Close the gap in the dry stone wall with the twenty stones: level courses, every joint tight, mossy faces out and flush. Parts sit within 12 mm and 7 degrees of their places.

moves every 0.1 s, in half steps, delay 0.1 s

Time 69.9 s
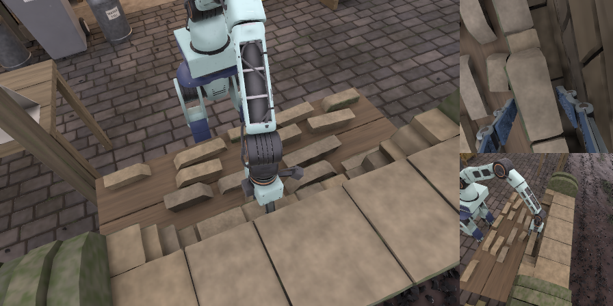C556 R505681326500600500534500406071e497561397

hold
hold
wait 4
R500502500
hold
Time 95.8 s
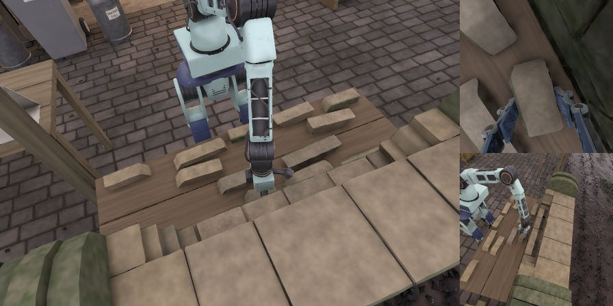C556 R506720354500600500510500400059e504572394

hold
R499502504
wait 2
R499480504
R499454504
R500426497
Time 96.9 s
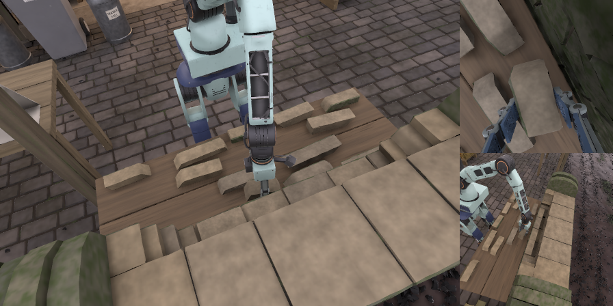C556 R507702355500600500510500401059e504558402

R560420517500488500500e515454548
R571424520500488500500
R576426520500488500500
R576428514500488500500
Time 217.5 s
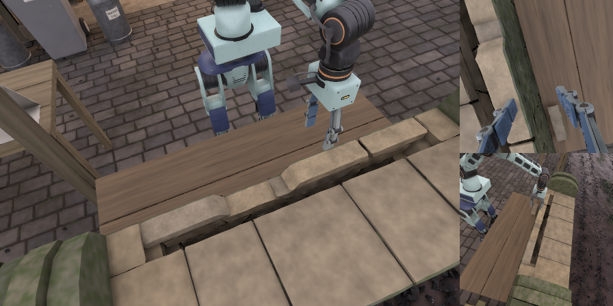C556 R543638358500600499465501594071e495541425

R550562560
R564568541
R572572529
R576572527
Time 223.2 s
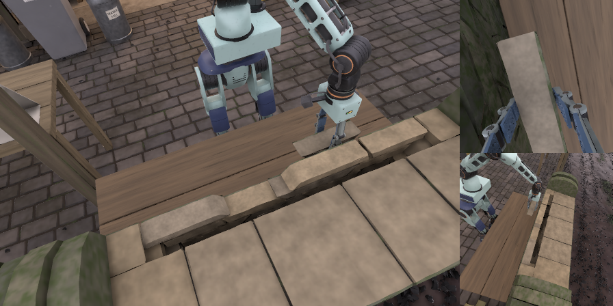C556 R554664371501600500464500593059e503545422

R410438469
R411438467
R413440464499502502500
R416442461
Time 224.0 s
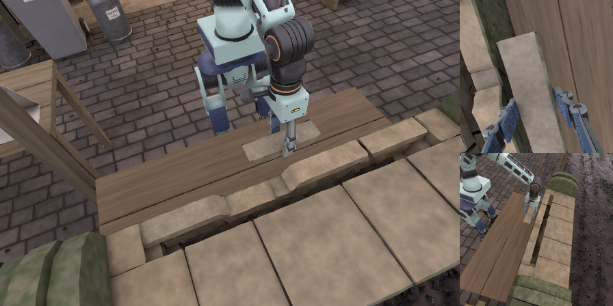C556 R518641353501600500465500594059e484538428

R445472428
R452476426
R459482424
R464486423
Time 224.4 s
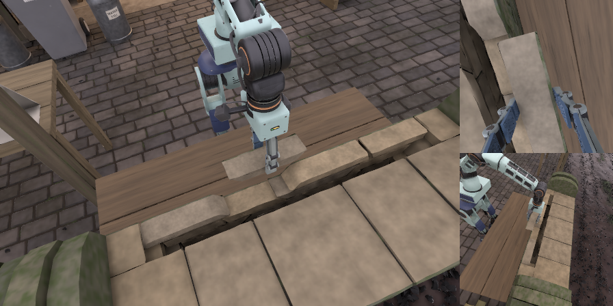C556 R506636337500600501465499594059e480547420

R474492433
R484494449497502500500
R492492471
hold
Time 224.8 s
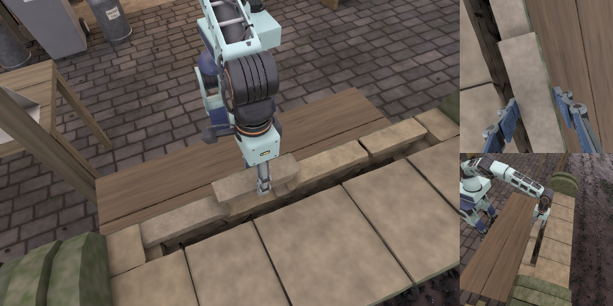C556 R502636324500600501465500594059e483560411

hold
hold
hold
hold
hold
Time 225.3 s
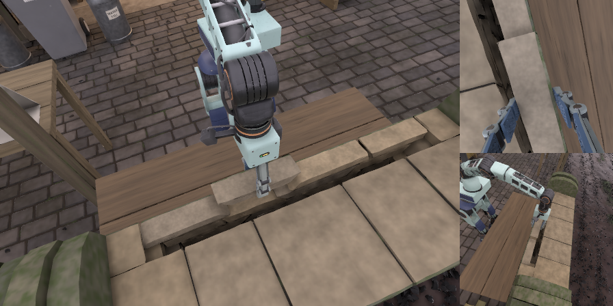C556 R501636323500600500466500594059e483561410

R500492503
hold
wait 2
R499512502
R500530503
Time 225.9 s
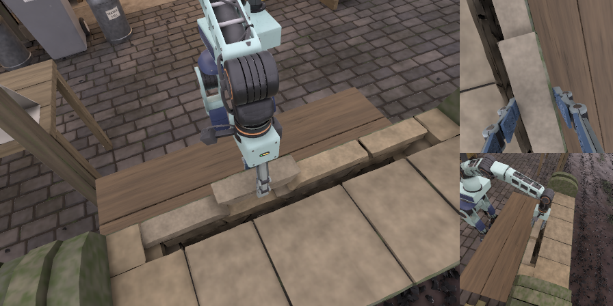C556 R501635324500600500466500594059e483561410

R499540502
R500536500
R500530500
R500522503
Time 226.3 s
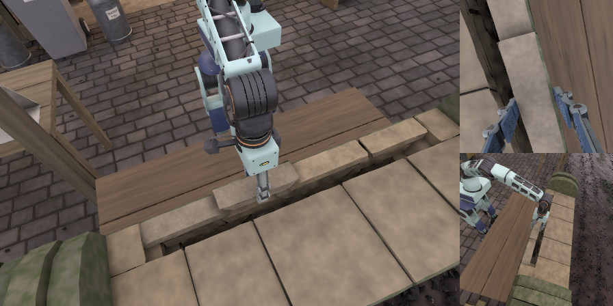C556 R501644324500600500466500594059e482562409

R500512503
R500506500500500500512
hold
hold
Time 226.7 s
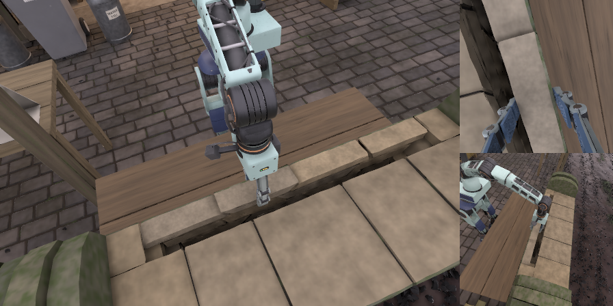C556 R501648324500600500466500594061e482564408

hold
hold
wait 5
R500502500
hold
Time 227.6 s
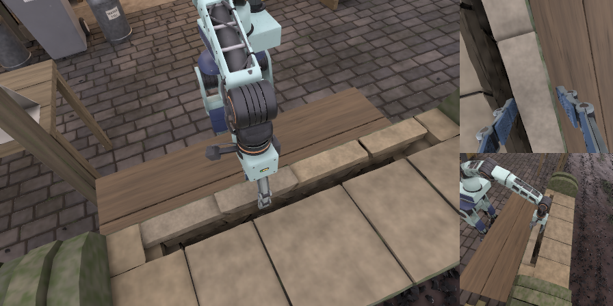C556 R501648324500600500466500594071e482564408

hold
hold
R500474500
R501450506
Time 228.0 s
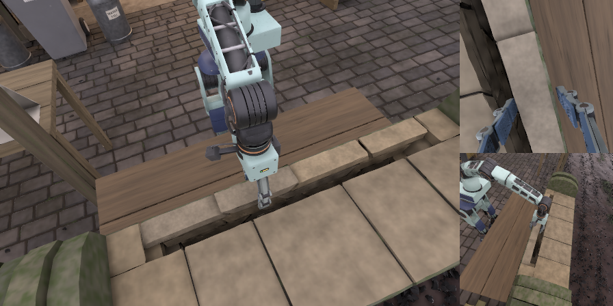C556 R501648324500600500466500594071e482564408

R506442525
R511450550
R516468576501506498500
R518492596501516496500
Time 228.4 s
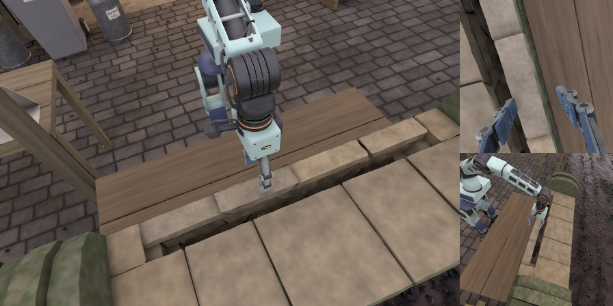C556 R503637331500600500466501594071e481555414

R510510603503534492500
R504516601504548488500
R499520591502556484500
R495520583501562483500
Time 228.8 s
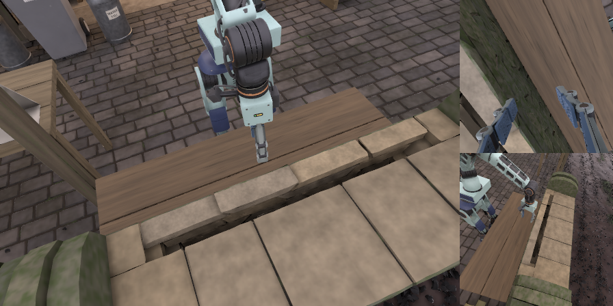C556 R505639353507600499494501600071e478538430

R493520576500562484500e489456565
R493520573500560484540
R494520575497560485540
R494520575496560486540
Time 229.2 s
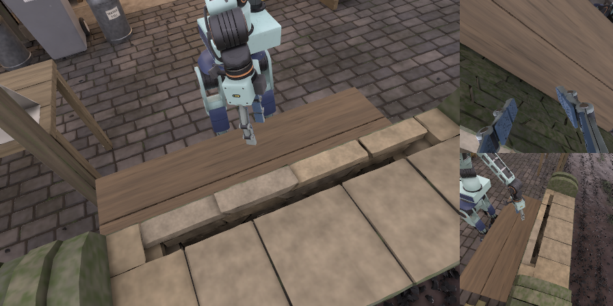C556 R503643369517598492540501592073e476527445

R494520575494560488540
R494518569493556489540
R494514556493544492536
R496510540495532493500
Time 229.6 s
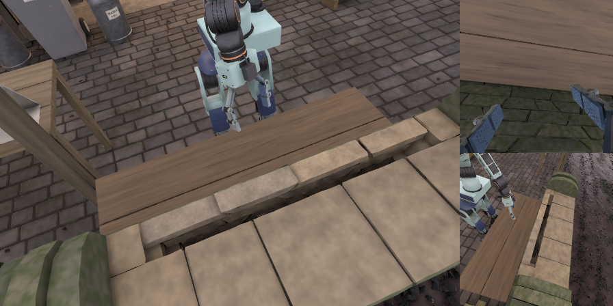C556 R502647385518596478575501566123e480520461

R499506520498516496500
hold
hold
hold
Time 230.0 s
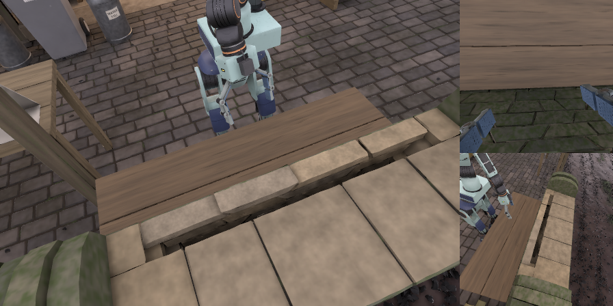C556 R501648389518595474582500558138e483518467

R499500502
hold
hold
hold
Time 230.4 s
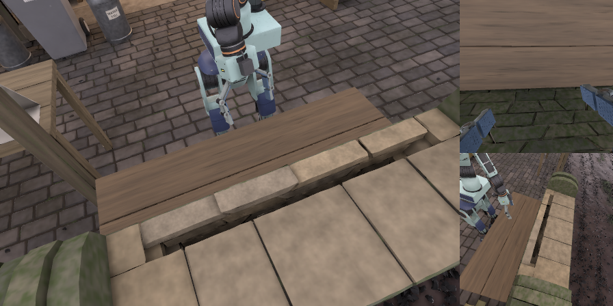C556 R501648389518595474582500558138e483518466

hold
hold
hold
hold
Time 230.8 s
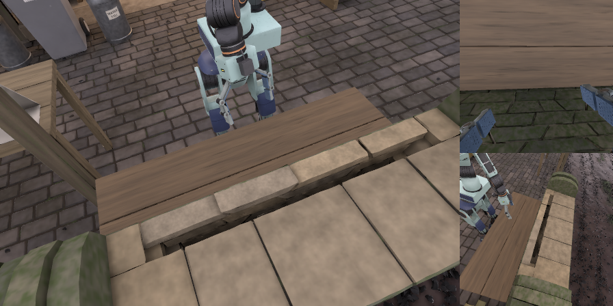C556 R501648389518595475582500558138e483518466

hold
hold
hold
hold
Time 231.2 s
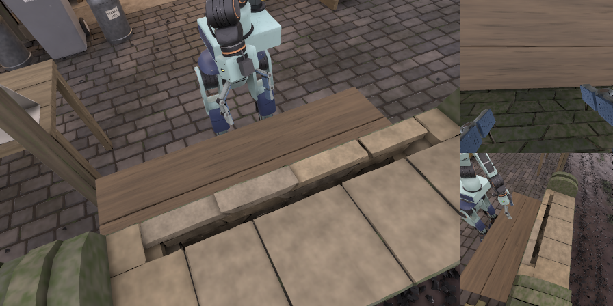C556 R501648389518595475581500558138e483518466

done
